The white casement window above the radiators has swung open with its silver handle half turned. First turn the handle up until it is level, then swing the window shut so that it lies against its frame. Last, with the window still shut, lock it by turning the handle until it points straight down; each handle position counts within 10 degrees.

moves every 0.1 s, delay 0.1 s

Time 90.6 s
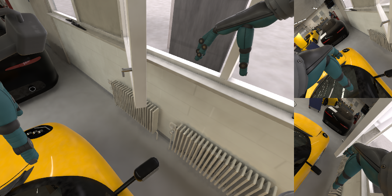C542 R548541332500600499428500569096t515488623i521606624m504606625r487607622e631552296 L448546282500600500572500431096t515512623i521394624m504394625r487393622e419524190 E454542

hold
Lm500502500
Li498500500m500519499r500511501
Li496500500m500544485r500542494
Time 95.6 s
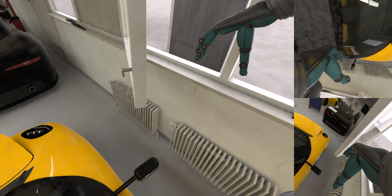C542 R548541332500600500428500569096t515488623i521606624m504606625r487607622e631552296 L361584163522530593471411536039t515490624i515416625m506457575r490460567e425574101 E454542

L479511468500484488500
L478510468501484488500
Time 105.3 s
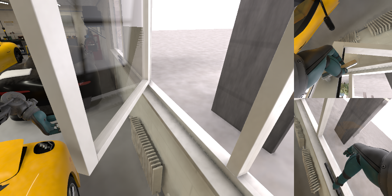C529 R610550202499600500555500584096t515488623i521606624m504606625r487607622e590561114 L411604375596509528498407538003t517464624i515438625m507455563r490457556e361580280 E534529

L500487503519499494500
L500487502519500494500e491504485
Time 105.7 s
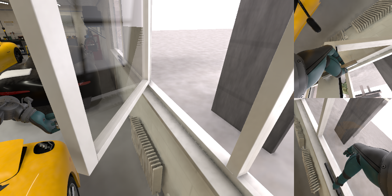C529 R610550202500600500555500584096t515488623i521606624m504606625r487607622e590561114 L411599377596495528491401511003t517464623i515437626m507455563r490457556e358580274 E534529

L499491500514499496500t503464480i510547472e495503489
L499493499509500496500e498502492
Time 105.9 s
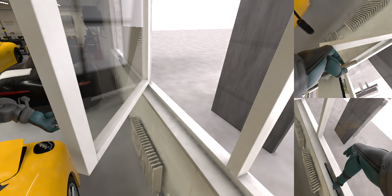C529 R607548202499600500555500583096t515488623i521606624m504606625r487607622e586559114 L409596378596488526488401499003t517464623i516437626m507455563r490457556e354580274 E534529

L499496499504500497500e499501496
Le500500498
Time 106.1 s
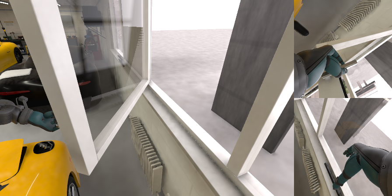C529 R607548202499600500555500583096t515488623i521606624m504606625r487607622e586559114 L409594378595485526486401491003t517464623i515437626m507455563r490457556e353580272 E534529

hold
hold
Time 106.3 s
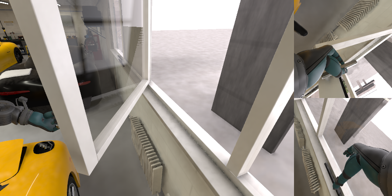C529 R607548202499600500555500583096t515488623i521606624m504606625r487607622e586559114 L409594378595484526486401490003t517464623i515437626m507455563r490457556e353580272 E534529

L504499497498500500500
L511500495496499500500
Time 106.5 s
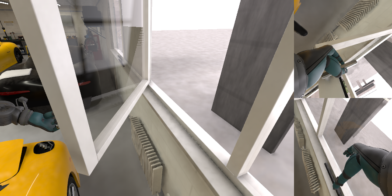C529 R610550202500600500555500584096t515488623i521606624m504606625r487607622e590561114 L411596377595484526486401490003t517464623i515437626m507455563r490457556e356581270 E534529

L521500492496498500500t502465480i510548470
L530500489497498499500
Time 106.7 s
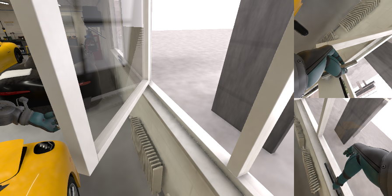C529 R610550202499600500555500584096t515488623i521606624m504606625r487607622e590561114 L412596377595485528487401492003t517464623i516437626m507455563r490457556e355581270 E534529

L539500487499497499500
L545500486499496499500e496500493
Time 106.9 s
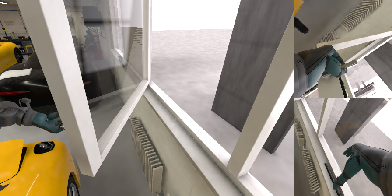C529 R610550202499600500555500584096t515488623i521606624m504606625r487607622e590561114 L420596375594486530487401494003t516464623i516437626m507455563r490457556e355580268 E534529

L551500486499495499500e498500496
L556500486499495499500e500499501
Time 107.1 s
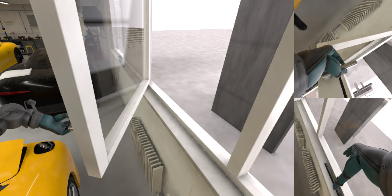C529 R610550202499600500555500584096t515488623i521606624m504606625r487607622e590561114 L426596373593486533487401493003t516464623i516437625m507455563r490457556e354580267 E534529

L558500486500494499500
L559500487500494499500
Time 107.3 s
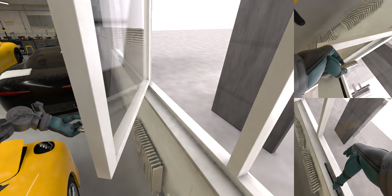C529 R610550202499600500555500584096t515488623i521606624m504606625r487607622e590561114 L437596371592486537487401493003t516464623i516438625m507455563r490457556e354580267 E534529

L558500489499494500500
L558500490499495500500
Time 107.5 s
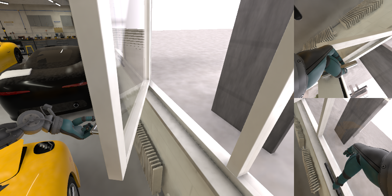C529 R610550202499600500555500584096t515488623i521606624m504606625r487607622e590561114 L452596368589485542488401492003t516464623i516438625m507455563r490457556e356578271 E534529

L558500491499495499500
L559500492500494499500
